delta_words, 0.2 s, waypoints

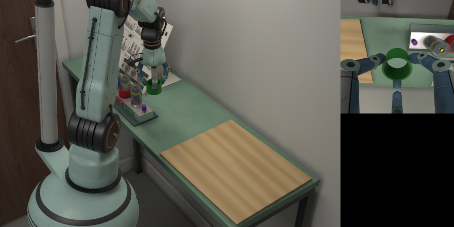R -67 949 1480, 0 100 -2, -11 2 99, 48, tips 0 -32 146, 28 16 146, -28 16 146. Base. Camera 1991, -1 59 81, 100 1 0

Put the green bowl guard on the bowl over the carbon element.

R left 36 down 2 away 43 tipaway 0 close 15t500510497i487493495m513491495 B500500500
